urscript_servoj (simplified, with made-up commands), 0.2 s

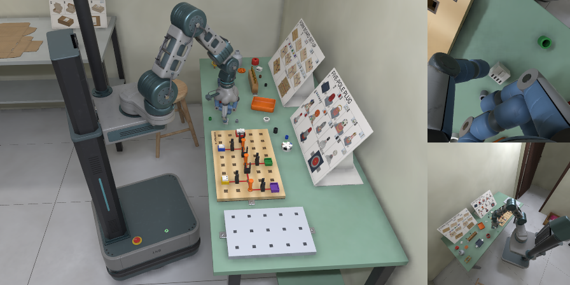R joints 70 -85 26 123 0 31 -43, 431 -76 44, 0 -1 -100, 53 85 0, 38, tips 0 -29 158, -15 0 129, 0 28 157, 23 0 97. Torso joints 579. Base. Camera -128 -1264 1042, 29 69 -66, 92 -38 1
servoj([1.2237, -1.4805, 0.4456, 2.1518, 0.0063, 0.5439, -0.7576])
rq_move(194)
set_thumb([0.000, -0.029, 0.158])
set_index([-0.015, 0.000, 0.129])
set_middle([0.000, 0.028, 0.157])
set_ring([0.023, 0.000, 0.097])
set_torso([0.579])
set_base([0.000, 0.000, 0.0000])

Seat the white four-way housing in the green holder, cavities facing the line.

servoj([1.2184, -1.4776, 0.4903, 2.1549, 0.0057, 0.4938, -0.7544])
rq_move(195)
set_index([-0.017, 0.000, 0.127])
set_ring([0.023, 0.000, 0.099])
set_base([0.000, 0.000, 0.0002])
